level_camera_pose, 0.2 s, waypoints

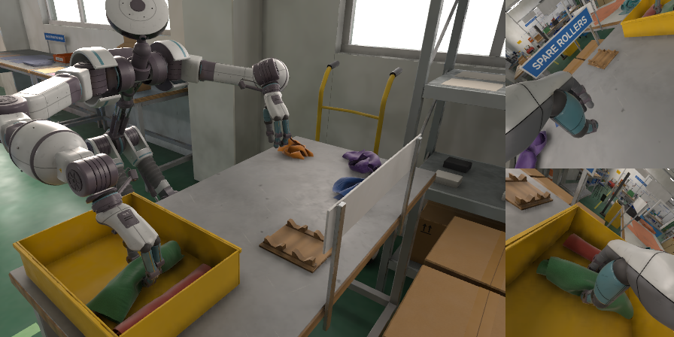R -249 576 671, 0 100 0, 78 0 -62, 33, tips 21 27 154, 31 79 155, 6 82 155. L 82 462 1239, 0 100 0, -44 0 90, 30, tips 21 -33 153, 29 -83 155, 6 -83 155. Base. Camera 1465, 0 42 91, 100 -1 0
R438644418500600500578500438033t500500500i500500500m500500500 L521615560500600500456500590030t500500500i500500500m500500500 B500500500

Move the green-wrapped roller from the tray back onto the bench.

R437640418500600500578500438018t504533491i499478492m500488495
